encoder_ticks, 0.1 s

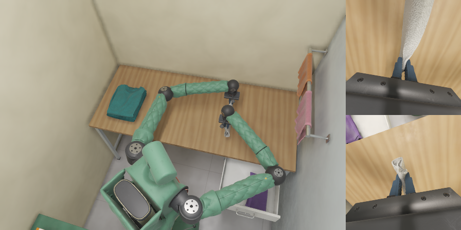R joints 85 26 -83 105 -95 97 -130, 723 26 1010, 2 -3 -100, -47 88 -3, 10. L joints 82 32 -76 82 82 -96 79, 917 140 1009, 2 -3 -100, -50 87 -4, 9. Torso joints 668. Base. Camera -102 -498 2698, 31 44 -84, 72 -69 -10
3018,2347,1099,3244,968,3148,570,10,2982,2407,1180,2979,2981,957,2945,9,668,0,0,2048

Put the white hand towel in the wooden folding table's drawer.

3014,2396,1104,3286,977,3150,574,5,2979,2382,1182,2994,2976,951,2983,7,668,0,0,2048
